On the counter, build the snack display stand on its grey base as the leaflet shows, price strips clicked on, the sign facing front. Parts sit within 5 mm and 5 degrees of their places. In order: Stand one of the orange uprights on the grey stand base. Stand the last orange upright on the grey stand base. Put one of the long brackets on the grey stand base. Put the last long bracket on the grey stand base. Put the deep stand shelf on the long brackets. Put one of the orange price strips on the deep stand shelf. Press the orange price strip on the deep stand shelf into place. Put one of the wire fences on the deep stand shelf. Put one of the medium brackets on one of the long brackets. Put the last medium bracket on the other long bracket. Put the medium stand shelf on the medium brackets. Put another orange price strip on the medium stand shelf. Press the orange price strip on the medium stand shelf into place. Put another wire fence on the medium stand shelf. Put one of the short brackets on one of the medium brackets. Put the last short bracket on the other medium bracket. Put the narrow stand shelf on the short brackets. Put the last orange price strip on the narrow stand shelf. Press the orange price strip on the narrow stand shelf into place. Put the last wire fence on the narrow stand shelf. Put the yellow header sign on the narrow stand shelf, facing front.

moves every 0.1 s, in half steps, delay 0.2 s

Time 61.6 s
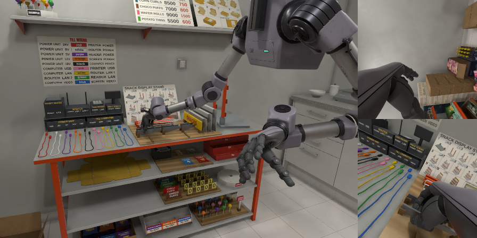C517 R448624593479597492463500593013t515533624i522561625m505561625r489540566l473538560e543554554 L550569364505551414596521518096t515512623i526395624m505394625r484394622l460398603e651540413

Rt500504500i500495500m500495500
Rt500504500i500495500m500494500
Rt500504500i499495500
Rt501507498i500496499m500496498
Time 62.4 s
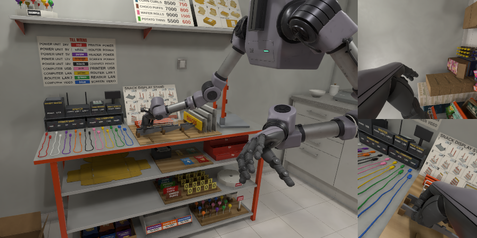C517 R447624593479597492463500593000t515540624i521553625m505553625r489540565l473538559e543553554 L550569364505551414596521518096t515512623i526395624m505394625r484394622l460398603e651540413

Rr500500497l500500498
R500500503r500500497l500500498
Rr500500497l500500498
R500500503
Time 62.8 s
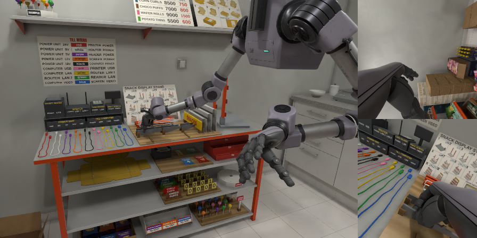C517 R447624593479597492463500593000t515541623i521553625m505552625r489540561l473538556e543553554 L550569364505551414596521518096t515512623i526395624m505394625r484394622l460398603e651540413

Rr500501497l500501498
hold
hold
R501484501t508540474r500501499l500501498
R501468501
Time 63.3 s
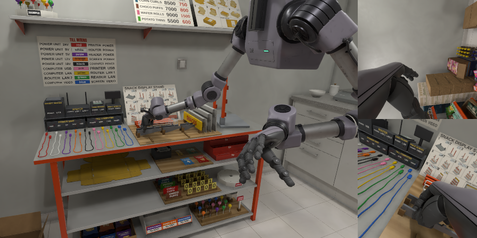C517 R447624593479597492463500593000t514540623i521553625m505553625r488541557l473539553e542553554 L550569364505551414596521518096t515512623i526395624m505394625r484394622l460398603e651540413

R500458503
R501458501
R508460497499500499500
R521462493
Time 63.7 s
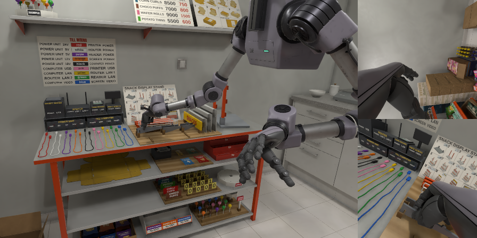C517 R447619594479597492463500593000t515541623i521553625m505553625r488542556l472540551e545554556 L550569364505551414596521518096t515512623i526395624m505394625r484394622l460398603e651540413

R542466486497498497500
R567474476496498496500
R585476466494496494500
R589474459493496493500
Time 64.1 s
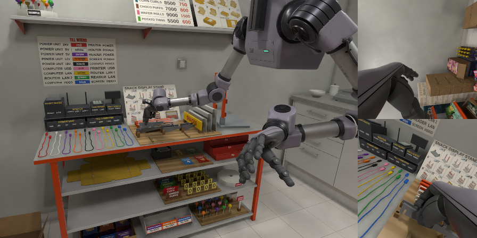C517 R452611592480598491463501593000t515541623i521554625m505553625r488542556l472540551e552556559 L550569364505551414596521518096t515512623i526395624m505394625r484394622l460398603e651540413

R591470455490496493500
R586468453489496491500
R586466451487496490500
R586462448487496490500
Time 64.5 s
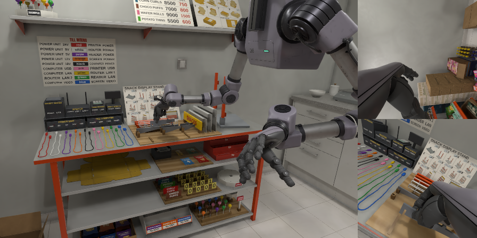C517 R470605584484598486461506592000t515541623i521554625m505553625r488542556l472540551e570558563 L550569364505551414596521518096t515512623i526395624m505394625r484394622l460398603e651540413

R584458448486496489500t507539476i498476487r500501499l500501499
R581456448487496487500
R576454449487496487500
R574456449486496486500
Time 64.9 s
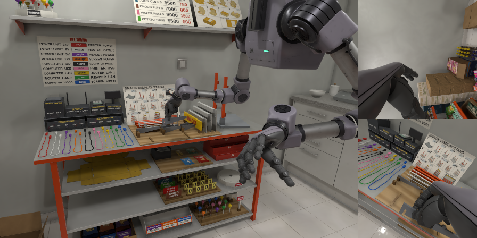C517 R489597574491597478459516590000t515541623i521554625m505553625r488542556l472540551e585557566 L550569364505551414596521518096t515512623i526395624m505394625r484394622l460398603e651540413

R565456455487496487500
R552462462489496489500
R542468469490496490500
R530476479493498493500
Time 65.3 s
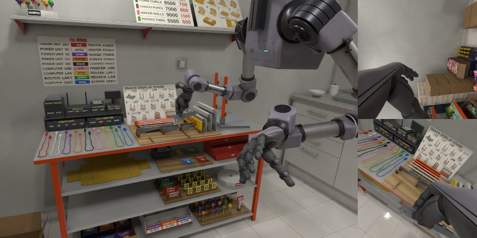C517 R504588564499595470458527587000t515541623i521554625m505553625r488543555l472541550e595555567 L550569364505551414596521518096t515512623i526395624m505394625r484394622l460398603e651540413

R516486490496498496500
R504496496
hold
hold
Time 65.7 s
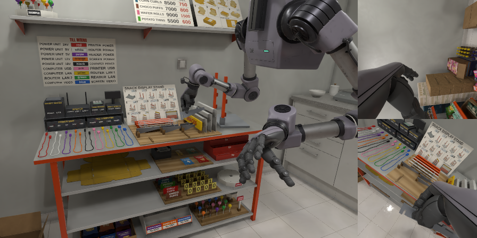C517 R511583559504594466458533585000t515541623i521554625m505553625r488543555l472541550e597554568 L550569364505551414596521518096t515512623i526395624m505394625r484394622l460398603e651540413

hold
hold
B498498497
B493492490
B485484480
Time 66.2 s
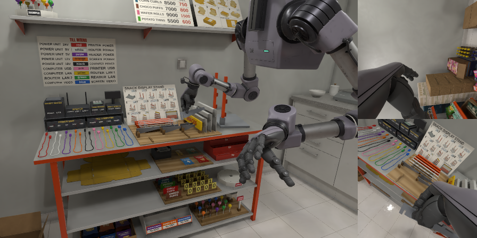C517 R511583559505594465458533584000t515541623i521554625m505553625r488543555l472541550e597554568 L550569364505551414596521518096t515512623i526395624m505394625r484394622l460398603e651540413

B477475470
B470468461
B464461451
B459456445
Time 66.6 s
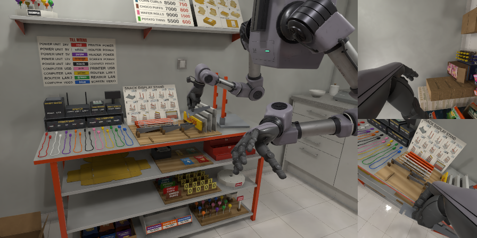C517 R523583572503594465464533587000t515541623i521554625m505553625r488543555l472541550e606554574 L549569375500551414597521512096t515512623i526395624m505394625r484394622l460398603e652540417

B455454441
B453452438
B451450435
B452451437
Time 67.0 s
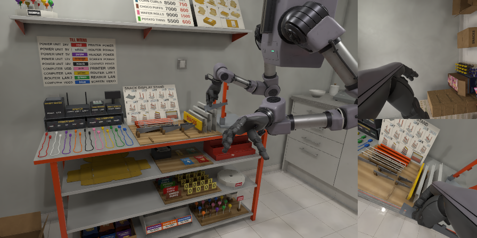C517 R554583602497594465478534592000t515541623i521554625m505553625r488543555l472541550e636554591 L548569404486551415598521496096t515512623i526395624m505394625r484394622l460398603e657540428

B455454441
B459458446
B465463453
B471469461
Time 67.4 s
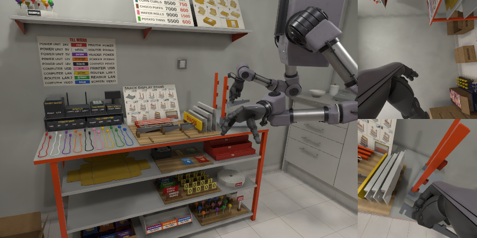C517 R595583630491594466495534594000t515541623i521554625m505553625r488543555l472541550e673554604 L554569436471551419596521479096t515512623i526395624m505394625r484394622l460398603e665540440

Ri498475486 B478476469
B486485480
B494493491
hold
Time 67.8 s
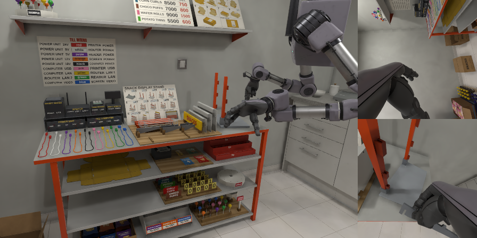C517 R621583642487594467505533594000t515541623i521554625m505553625r488543555l472541550e699554608 L560569454463551423593521469096t515512623i526395624m505394625r484394622l460398603e671540447

hold
hold
hold
hold
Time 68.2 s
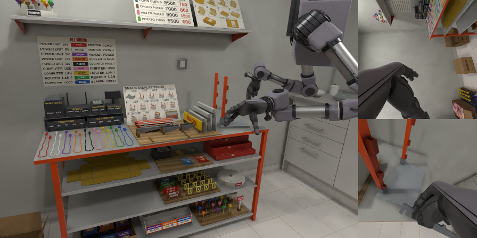C517 R623583643487594468506533594000t515541623i521553625m505553625r488543555l472541550e702554608 L559569455462551423592521468096t515512623i526395624m505394625r484394622l460398603e671540447

hold
R491502517504498501500
R483504537511496503500
R474508559517492506500
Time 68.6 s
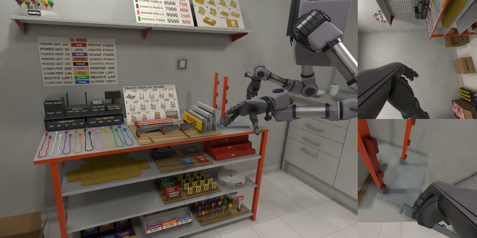C517 R623583643487594468506533594000t515541623i521553625m505553625r488543555l472541550e702554608 L559569455462551423592521468096t515512623i526395624m505394625r484394622l460398603e671540447

R469512571520492506500
R463514585521492507500
R459514592523490506500
R460516599523490506500
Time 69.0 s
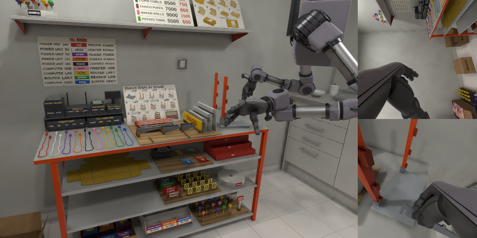C517 R617585656485596478500522598000t515541623i521553625m505553625r488543555l472541550e700553614 L559569455462551423592521468096t515512623i526395624m505394625r484394622l460398603e671540447

R463516599521492504500
R464516600520494503500
R464514603518496501500
R464514603518496501500
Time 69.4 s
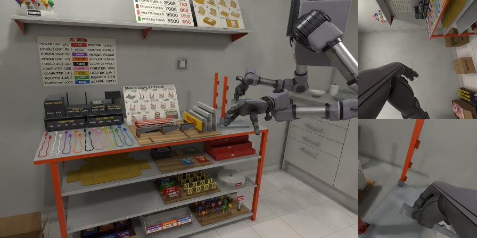C517 R608589677483598491492508599000t515541623i521553625m505553625r488543555l472541550e695552623 L559569455462551423592521468096t515512623i526395624m505394625r484394622l460398603e671540447

R466514602516496501500
R466514599513496501500
R466512599513496501500
R466510588513496504500
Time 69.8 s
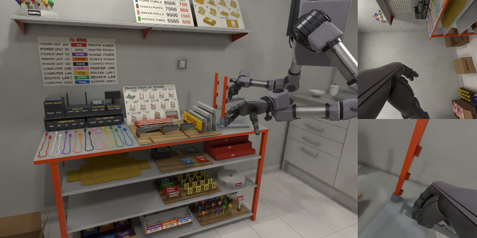C517 R601592698482598501489497599000t515541623i521554625m505553625r488543555l472541550e684551630 L559569455462551423592521468096t515512623i526395624m505394625r484394622l460398603e671540447

R466508573511496506500
R470506555510494504500
R477504540507494504500
R489504520
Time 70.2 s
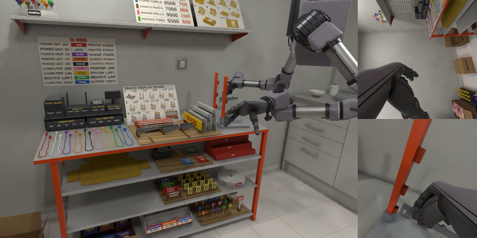C517 R593594716480598507486490598000t515541623i521554625m505553625r488543555l472541550e672550635 L559569455462551423592521468096t515512623i526395624m505394625r484394622l460398603e671540447

R496502507
hold
hold
hold
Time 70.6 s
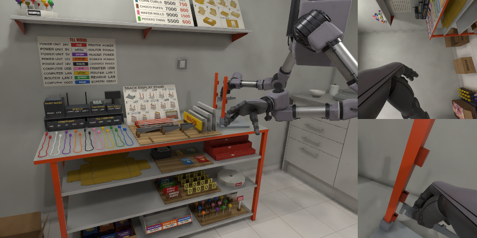C517 R591595719478597509484488598000t515541623i521554625m505552625r488543555l472541550e667549636 L559569455462551423592521468096t515512623i526395624m505394625r484394622l460398603e671540447

Rt508538477i498474486
hold
hold
hold
hold
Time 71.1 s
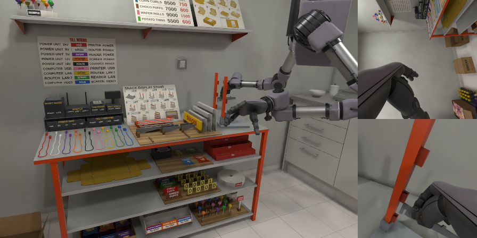C517 R591595719478597509484488598000t516541623i521554625m505552625r488543555l472541550e667549636 L559569455462551423592521468096t515512623i526395624m505394625r484394622l460398603e671540447

hold
R499498499
hold
R497500500
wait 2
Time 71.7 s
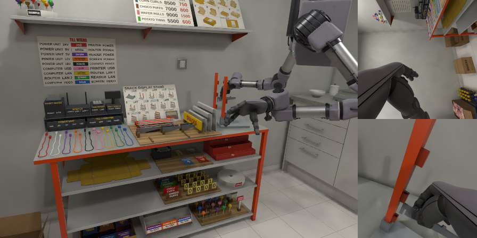C517 R591594719478597509484488598000t516541623i521554625m505552625r488543555l472541550e667549636 L559569455462551423592521468096t515512623i526395624m505394625r484394622l460398603e671540447

R492510497503498500500
R484520496504496499500
R484522496
R492518500503500500500
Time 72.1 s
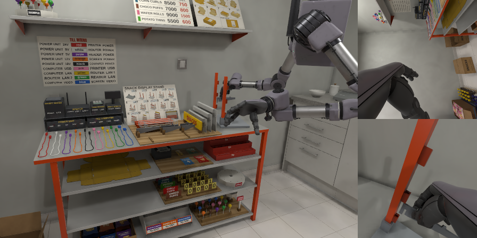C517 R589596719478597510483486598000t516541623i521554625m505552625r488543555l472541550e666549635 L559569455462551423592521468096t515512623i526395624m505394625r484394622l460398603e671540447

R499520501
R500522500
R500522500t506538477i498474485
R500524500
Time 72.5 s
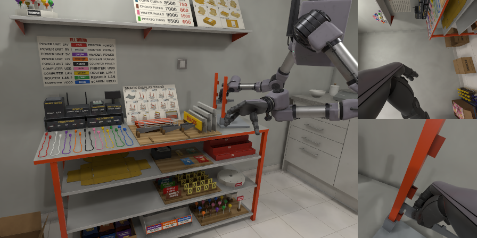C517 R588600719478597511483485597000t516541623i521554625m505552625r488543555l472541550e663550633 L559569455462551423592521468096t515512623i526395624m505394625r484394622l460398603e671540447

R500526500
R500524500
R500514500
R500504500
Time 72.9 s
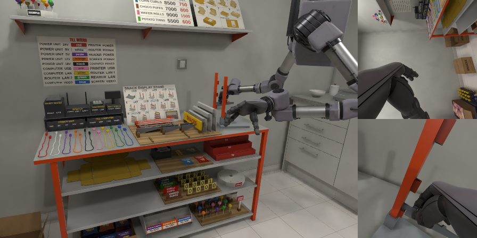C517 R588606719478597511483485597000t515541623i521553625m505552625r488543555l472541550e661551632 L559569455462551423592521468096t515512623i526395624m505394625r484394622l460398603e671540447

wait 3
Rt503521491i499486494m500489494
Rt500499500i500499500m500499500
Ri500501500m500501500
hold
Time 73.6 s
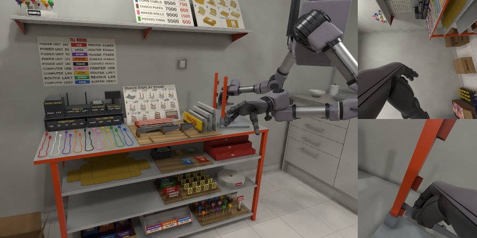C517 R588607719478597511483485597000t515540623i521554625m505553625r488543555l472541550e660551632 L559569455462551423592521468096t515512623i526395624m505394625r484394622l460398603e671540447

Rt500501499i500501499m500501499
Rt500500499
Rt500496500i500505500m500505500r500500501
R500500500t500492501i501508500m500509500r500498505l500499504
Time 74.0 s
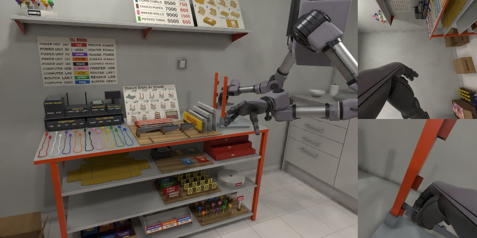C517 R588607719478597511483485597002t515538623i521556625m505554625r488543555l472541550e660551632 L559569455462551423592521468096t515512623i526395624m505394625r484394622l460398603e671540447

Ri501506500m500507500r500499505
Rt500497501r500499505l500499504
Rr500499505l500499504
Rr500499505l500499504
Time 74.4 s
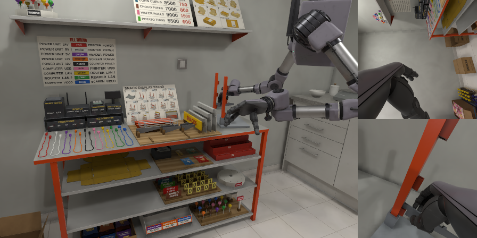C517 R588607719478597511483485597017t515531624i522563625m505562625r488542560l472540554e660551632 L559569455462551423592521468096t515512623i526395624m505394625r484394622l460398603e671540447

Rr500499504l500499504
hold
Rl500499501
R501492501
R506474500
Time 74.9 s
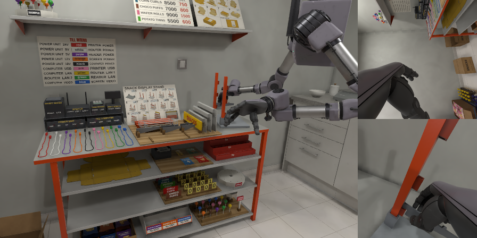C517 R588607719478597511483485597016t515531624i522563625m505562625r489540566l473538559e660551632 L559569455462551423592521468096t515512623i526395624m505394625r484394622l460398603e671540447

R514458500499500501500
R521450499497500503500
R534444494492504506500
R547434485486506508500
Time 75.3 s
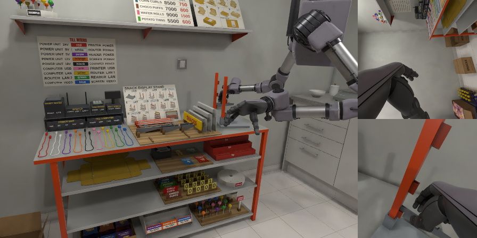C517 R589602719478597511483485597016t515531624i522563625m505562625r489540566l473537559e664551633 L559569455462551423592521468096t515512623i526395624m505394625r484394622l460398603e671540447

R552428473482506507500t500501500i500498500m500498500
R548424460477506503500t500505499i500499500m500499500
R538426451476504499500t500501500i500500501
R533426445477500494500t500502499i500500501
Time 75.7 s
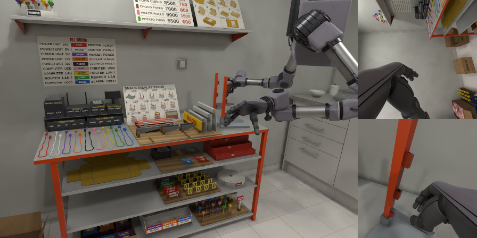C517 R598589715473596504487492599016t515532624i522563625m505562625r489540566l473537559e680545639 L559569455462552423592521468096t515512623i526395624m505394625r484394622l460398603e671540447

R527432445480498489500t500498500i500499500
R521438451483498486500m500499500
R516450459486498486500
R513464470490498487500
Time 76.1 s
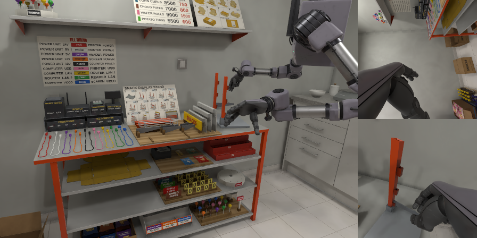C517 R605574704477597491488507599013t515534624i522562626m505561625r489540566l473537559e696530650 L559569455462552423592521468096t515512623i526395624m505394625r484394622l460398603e671540447

R510476482493498490500
R504488493
hold
hold
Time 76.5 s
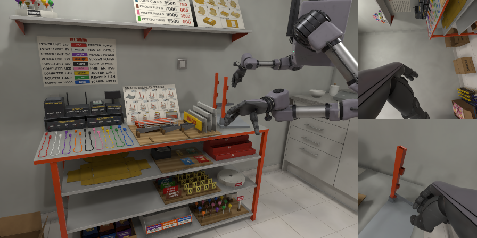C517 R609566697486598484488515598013t515533624i522561625m505561625r489540566l473537559e699518657 L559569455462551423592521468096t515512623i526395624m505394625r484394622l460398603e671540447

hold
B503502503
B510506511
B519512522
